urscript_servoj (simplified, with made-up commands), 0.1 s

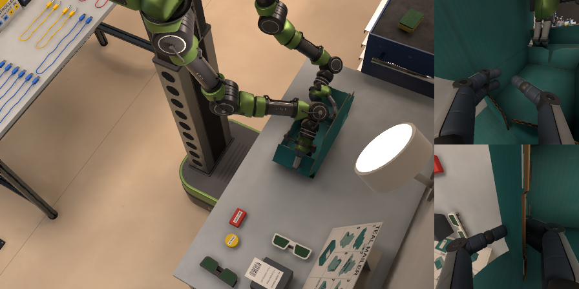R joints -29 11 66 -54 -107 -61, 469 -157 92, 5 -36 -93, 2 93 -36, 0, tips 0 -6 127, 12 7 131, -12 8 130. L joints 16 5 45 67 -94 -48, 461 95 85, 61 -78 -14, -78 -58 -23, 17, tips 0 17 145, 12 -17 147, -12 -18 147. Torso joints 808. Base. Camera 821 -953 1832, -34 37 -86, 85 51 -12
right: servoj([-0.5094, 0.1943, 1.1449, -0.9487, -1.8611, -1.0563])
right: rq_move(255)
right: set_thumb([0.000, -0.006, 0.127])
right: set_index([0.012, 0.007, 0.131])
right: set_middle([-0.012, 0.008, 0.130])
left: servoj([0.2880, 0.0955, 0.7812, 1.1665, -1.6430, -0.8463])
left: rq_move(220)
left: set_thumb([0.000, 0.017, 0.145])
left: set_index([0.012, -0.017, 0.147])
left: set_middle([-0.012, -0.018, 0.147])
set_torso([0.808])
set_base([0.000, 0.000, 0.0000])

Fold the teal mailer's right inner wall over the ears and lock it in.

right: servoj([-0.5769, 0.2552, 1.0493, -0.9576, -1.9098, -1.0072])
right: set_thumb([0.000, 0.007, 0.119])
right: set_index([0.012, -0.007, 0.122])
right: set_middle([-0.012, -0.006, 0.121])
left: servoj([0.2894, 0.1080, 0.7391, 1.1735, -1.6388, -0.8785])
left: set_middle([-0.012, -0.017, 0.147])
set_base([0.000, 0.000, -0.0002])
